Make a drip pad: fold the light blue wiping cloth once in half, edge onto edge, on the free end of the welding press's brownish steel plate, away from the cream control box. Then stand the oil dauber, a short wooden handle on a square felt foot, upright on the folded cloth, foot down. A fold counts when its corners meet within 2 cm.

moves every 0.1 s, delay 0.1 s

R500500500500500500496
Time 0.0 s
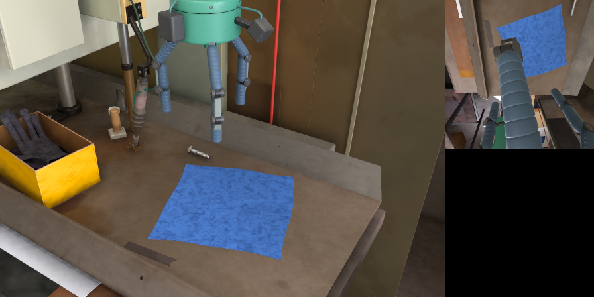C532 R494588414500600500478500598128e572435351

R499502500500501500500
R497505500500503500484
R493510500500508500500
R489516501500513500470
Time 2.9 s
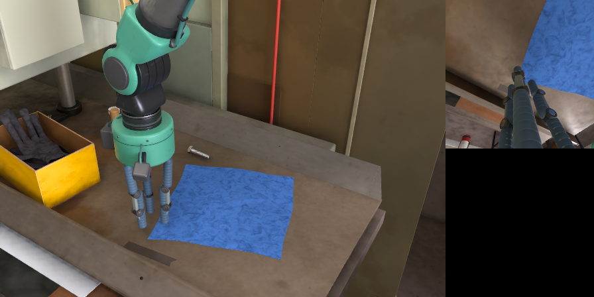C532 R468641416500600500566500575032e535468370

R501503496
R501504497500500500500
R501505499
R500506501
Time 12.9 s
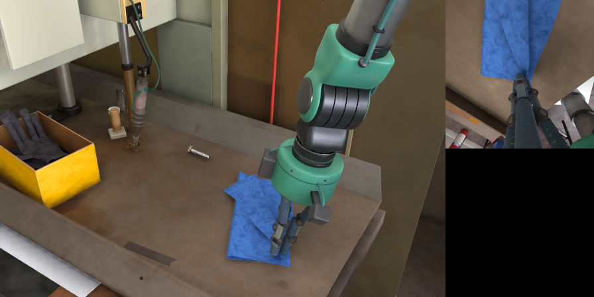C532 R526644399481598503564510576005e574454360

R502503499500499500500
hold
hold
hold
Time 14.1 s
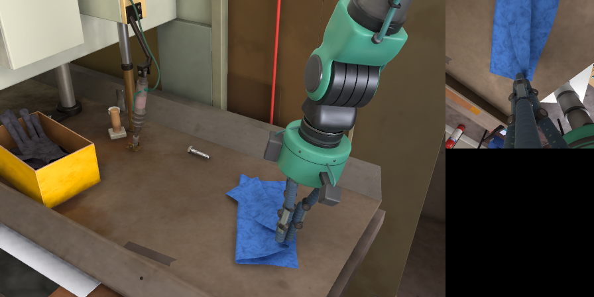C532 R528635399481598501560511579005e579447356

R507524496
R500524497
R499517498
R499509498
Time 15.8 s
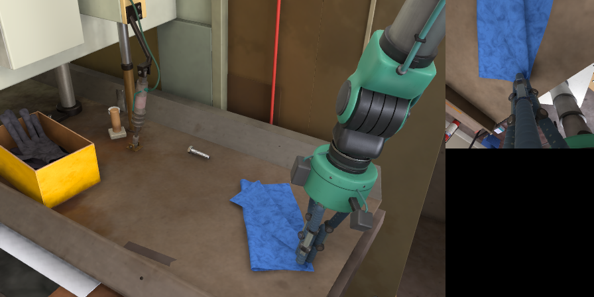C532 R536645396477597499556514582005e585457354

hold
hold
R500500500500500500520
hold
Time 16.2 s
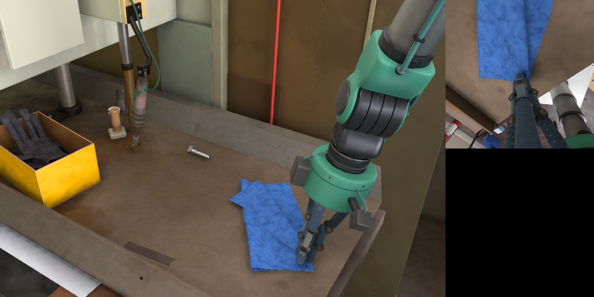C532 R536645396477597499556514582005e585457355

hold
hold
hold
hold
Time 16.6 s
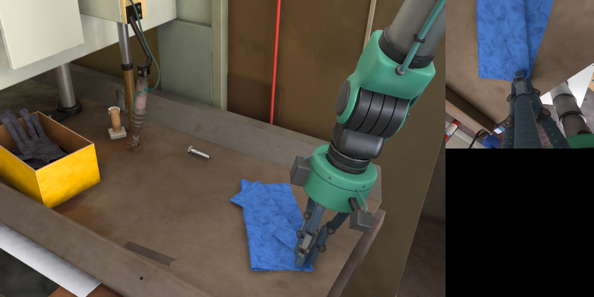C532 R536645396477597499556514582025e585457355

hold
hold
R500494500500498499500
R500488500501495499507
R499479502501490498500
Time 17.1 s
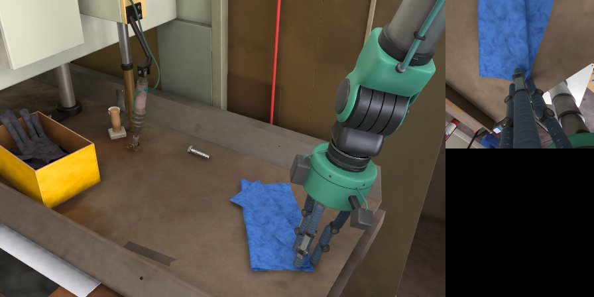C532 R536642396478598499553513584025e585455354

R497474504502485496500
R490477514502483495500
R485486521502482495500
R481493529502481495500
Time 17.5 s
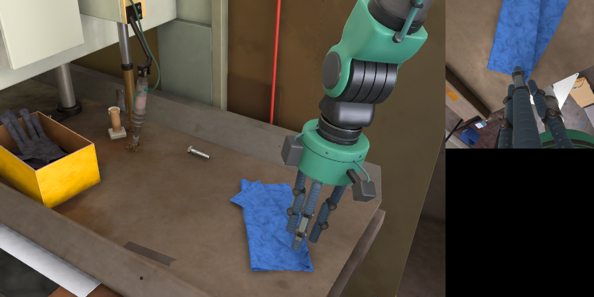C532 R532634401484599498533508594032e583448356

R478497532502481495500
R477499533502482496500
R477498534502482496500
R477498535502481496500
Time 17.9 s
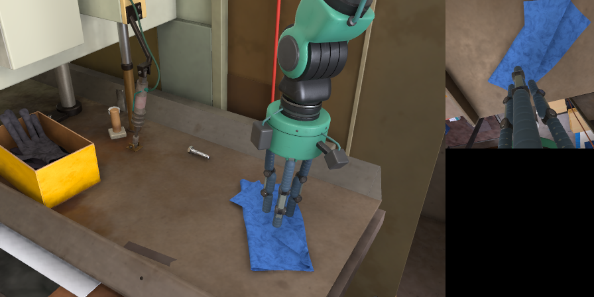C532 R523633414491600497507504600032e574452364

R476498535503481496500
R477500533503482496500
R478502531503483496500
R479511528502486497500
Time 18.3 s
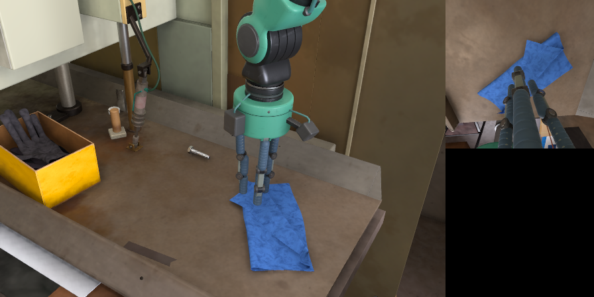C532 R513633428498600498481501598032e566457371

R481518524502491498500
R487518516
R491514509
R496507504
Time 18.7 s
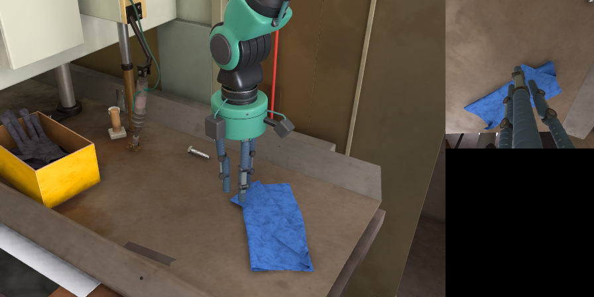C532 R507640436501600500473501596032e559465378

R499503501
hold
hold
R499505499
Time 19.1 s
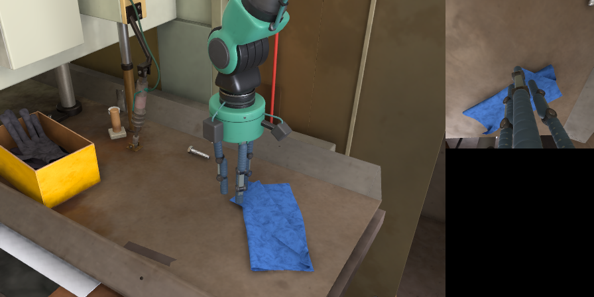C532 R507640436500600500473500596032e559465378

R497510498501500500500
R497513498
R498511499
R499510500
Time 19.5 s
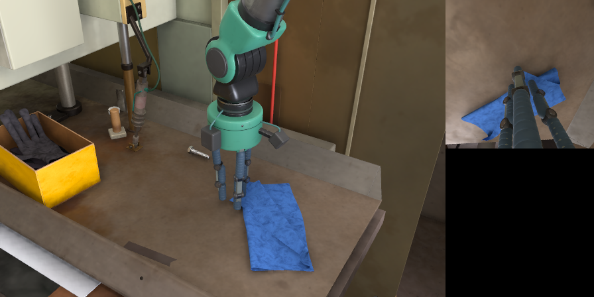C532 R506645435500600501473499596032e557468379

R499509500
R500505500
R501503499500500500468
hold
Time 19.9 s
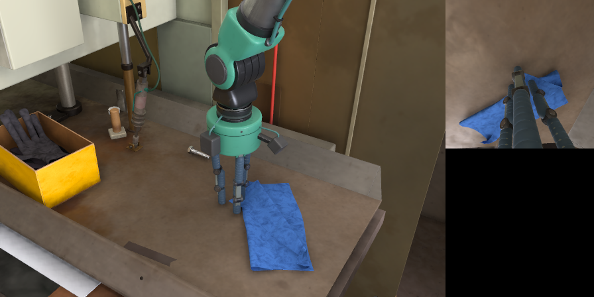C532 R505647435501600501473499596032e556469380

hold
hold
hold
hold
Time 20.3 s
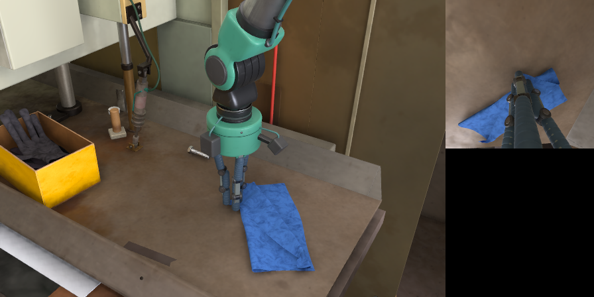C532 R506647435501600501473499596004e556469380

hold
hold
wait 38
R499495499
R498488498499502501500
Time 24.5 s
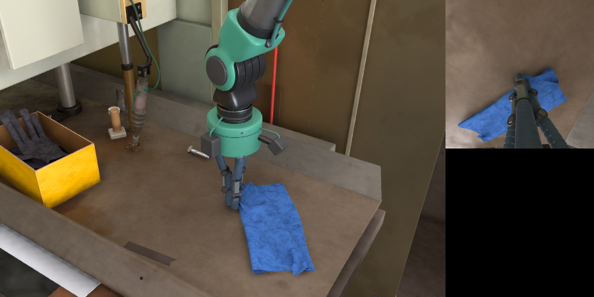C532 R506647435500600501473499596003e556469380

R496476497499504503500
R495466495498506504500
R495461493499507503500
R497463492499508502500
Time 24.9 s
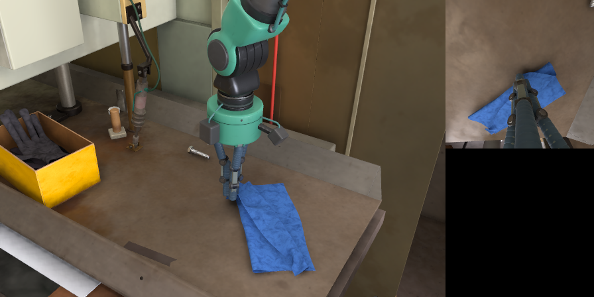C532 R504636434496600500479499598003e561461374

R498472494499507501500
R499481496499505500500
R499491498
R499497499499501500500
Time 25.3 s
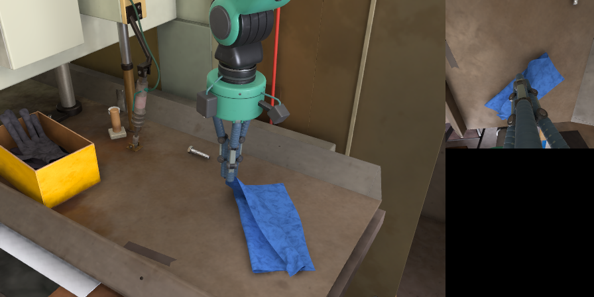C532 R503626431495600500487500599003e564456370

R500500500
hold
hold
hold
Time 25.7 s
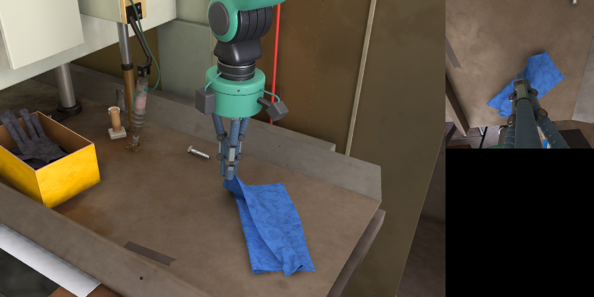C532 R503626431495600499488501599003e564456370

hold
hold
hold
hold
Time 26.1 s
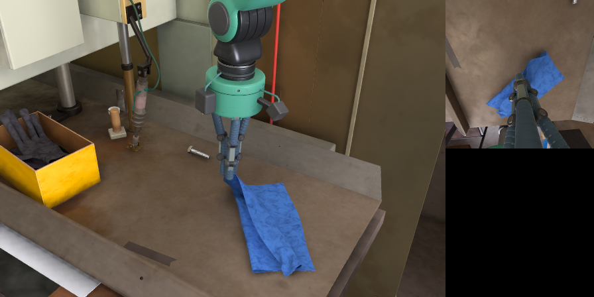C532 R503626431495600499488500599003e564456370

hold
hold
hold
hold
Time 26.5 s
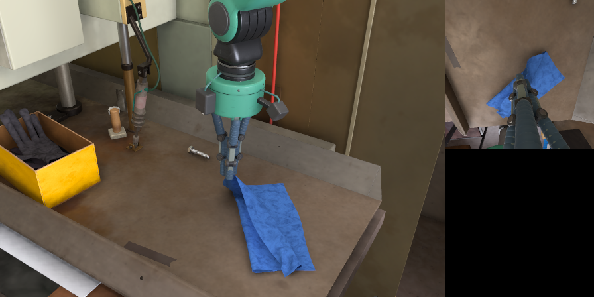C532 R503626431495600499488500599003e564456370

hold
hold
hold
hold
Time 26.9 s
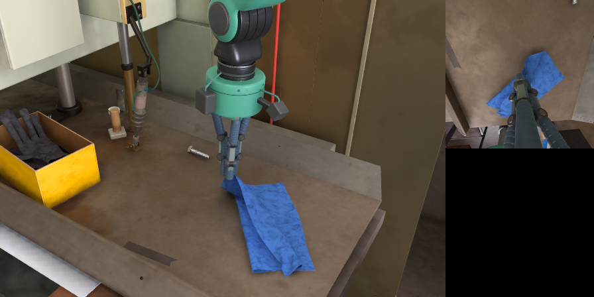C532 R503626431495600499488500599003e564456370

hold
hold
hold
hold
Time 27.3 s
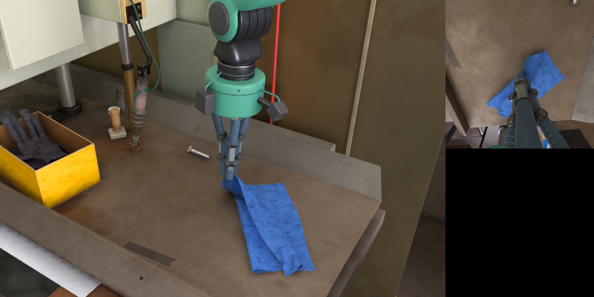C532 R503626431495600499488500599003e564456370

hold
hold
hold
hold
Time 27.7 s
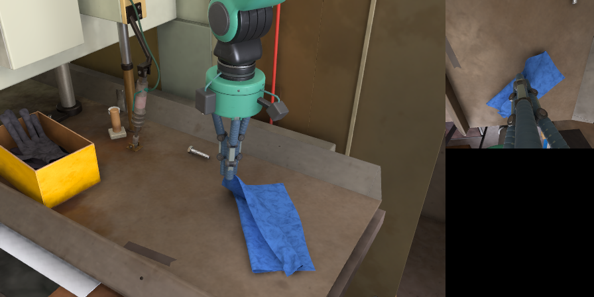C532 R503626431495600499488500599003e564456370

hold
hold
hold
hold
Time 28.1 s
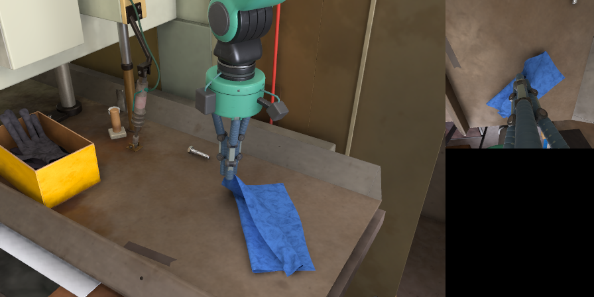C532 R503626431495600499488500599003e564456370

hold
hold
hold
hold
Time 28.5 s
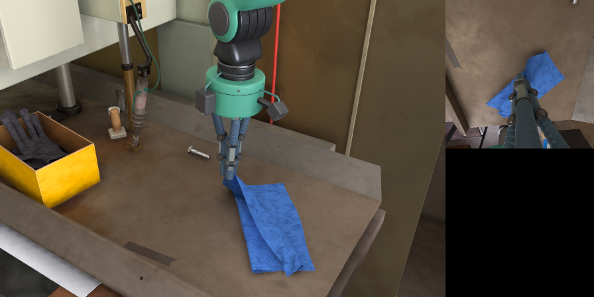C532 R503626431495600499488500599003e564456370

hold
hold
hold
hold
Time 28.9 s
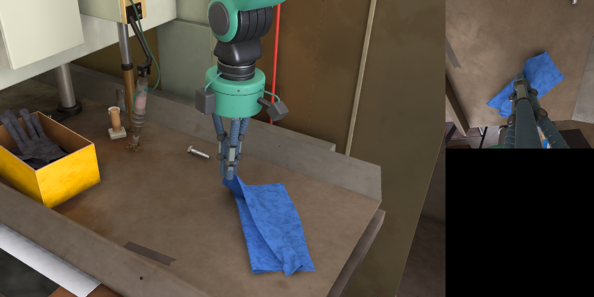C532 R503626431495600499488500599003e564456370

hold
hold
hold
hold
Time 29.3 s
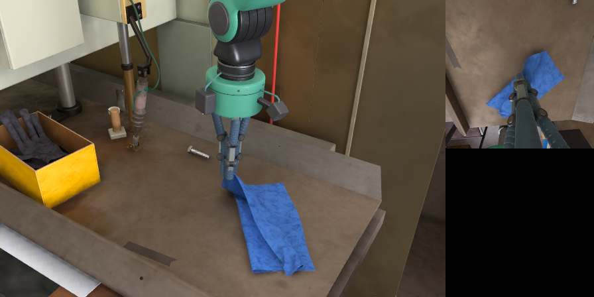C532 R503626431495600499488500599003e564456370

hold
hold
hold
hold
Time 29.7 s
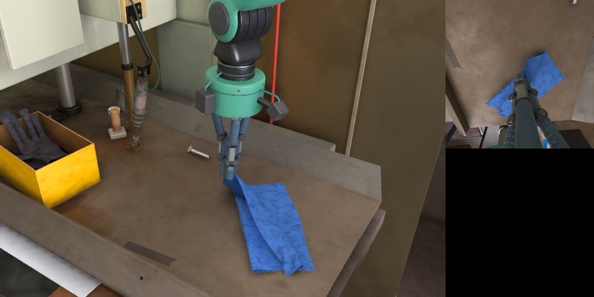C532 R503626431495600499488500599003e564456370

hold
hold
hold
hold
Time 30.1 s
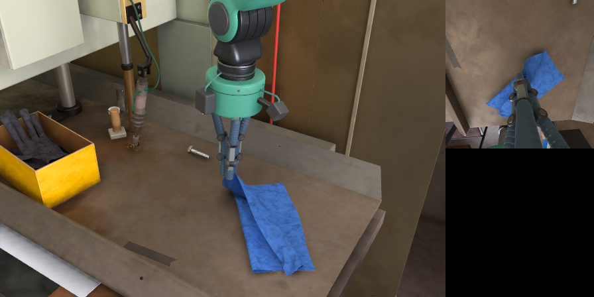C532 R503626431495600499488500599003e564456370

hold
hold
hold
hold
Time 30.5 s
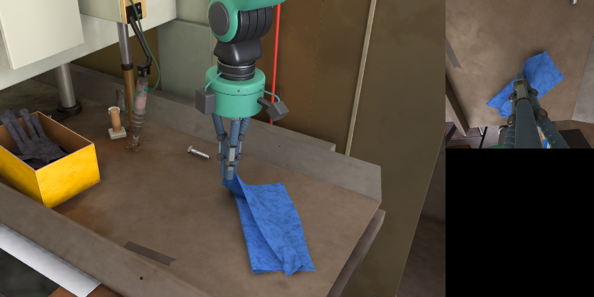C532 R503626431495600499488500599003e564456370

hold
hold
hold
hold
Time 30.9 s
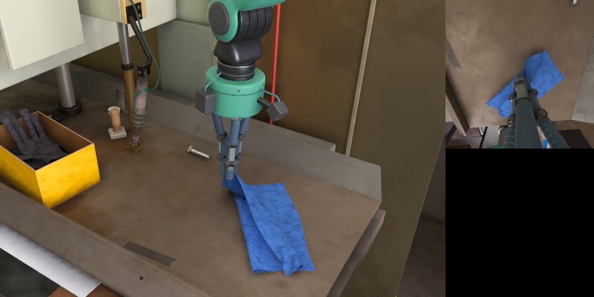C532 R503626431495600499488500599003e564456370

hold
hold
hold
hold
hold
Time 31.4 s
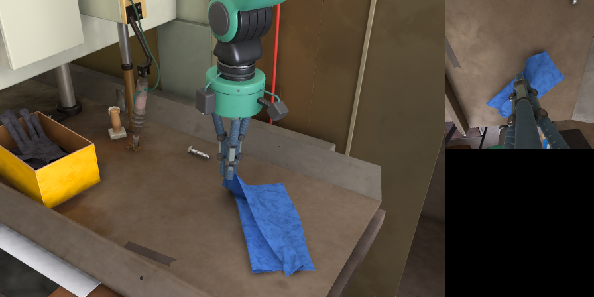C532 R503626431495600499488500599003e564456370

hold
hold
hold
hold
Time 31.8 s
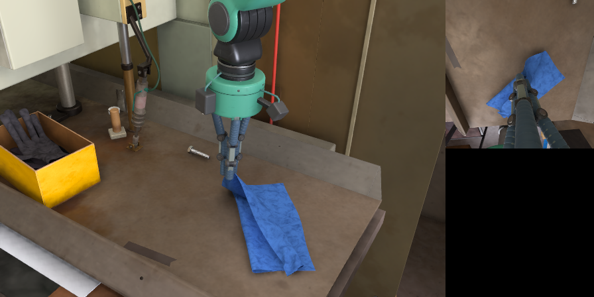C532 R503626431495600499488500599003e564456370

hold
hold
hold
hold
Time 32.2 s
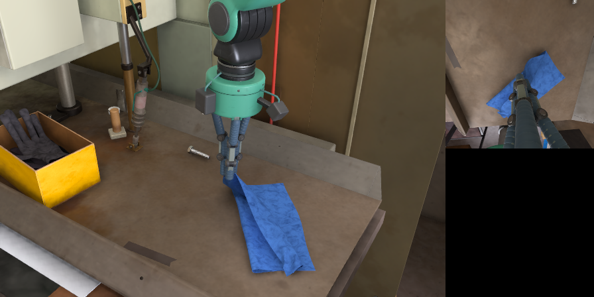C532 R503626431495600499488500599003e564456370

hold
hold
hold
R501500501
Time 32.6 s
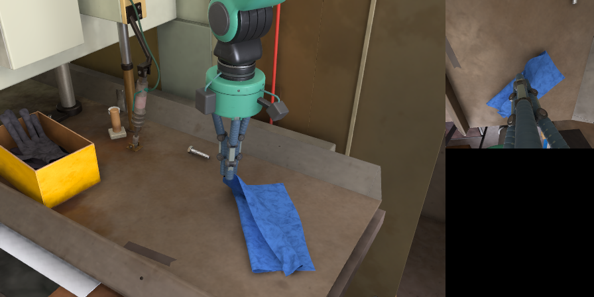C532 R503626431495600499488500599003e564456370

R504502505500502501500
R508505510500505502500
R516508518499510504500
R524510524498513506500
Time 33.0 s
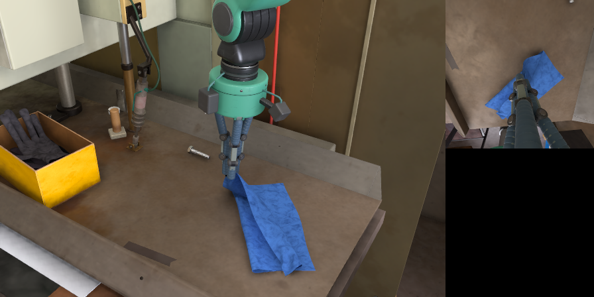C532 R505627434493600499493501600003e566457373

R531510525498514509500
R535510522497514510500
R536514518497514510500
R534520517496513510500
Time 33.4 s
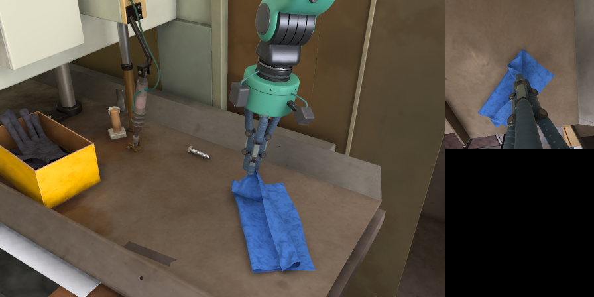C532 R518632444480598497512506599003e576459380

R530526514496511510500
R526527511497508510500
R519523507498505508500
R511515505499503505500
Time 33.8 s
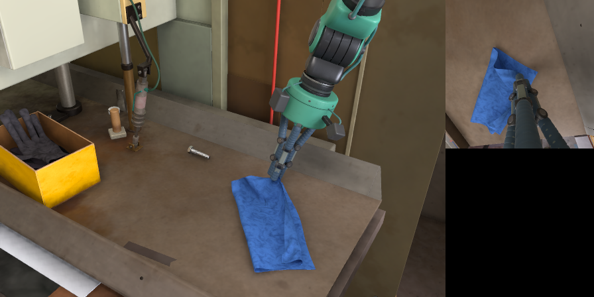C532 R530642449466594495525514596003e585468388

R505507502500502502500
hold
hold
hold
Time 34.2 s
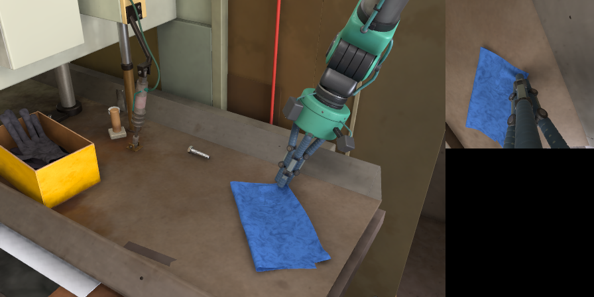C532 R532645450463593495527515595003e586470389

hold
hold
hold
hold
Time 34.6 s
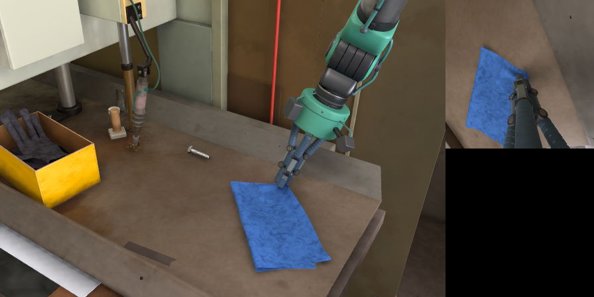C532 R532645450463593495527515595003e586470389

hold
hold
hold
hold
